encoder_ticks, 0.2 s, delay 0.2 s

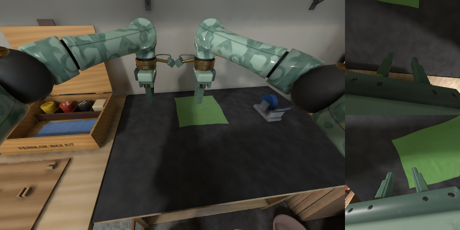R joints 112 14 -85 60 136 -123 -1, 638 -104 157, 0 0 -100, 100 1 0, 43. L joints 118 11 -97 57 141 -115 -6, 638 89 158, 0 1 -100, -100 0 0, 43. Torso joints 198. Base. Head 0 42. Camera 215 0 437, 74 0 -67, 0 -100 0
3326,2208,1083,2728,3592,644,2035,43,3393,2175,946,2702,3649,740,1978,43,198,0,0,2048,2049,2525

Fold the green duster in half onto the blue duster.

3326,2208,1083,2728,3592,644,2035,43,3393,2175,946,2702,3649,740,1978,43,198,30,-41,2028,2049,2525
